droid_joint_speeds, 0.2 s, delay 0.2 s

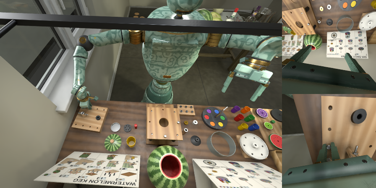R joints 87 79 -115 81 -104 67 -115, 383 -565 51, 0 0 -100, 99 15 0, 14. L joints 110 62 -75 119 124 -106 71, 473 249 421, 47 -16 -87, 34 94 1, 110. Torso joints 362. Base. Camera 810 -176 877, -56 -2 -83, -5 100 1

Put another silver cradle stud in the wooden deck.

[0.33, -0.03, -0.06, 0.56, -0.34, 0.30, 0.17, 0.91, 0.00, 0.00, 0.00, 0.00, 0.00, 0.00, 0.00, 0.00, 0.000, 0.000, 0.000, 0.00]
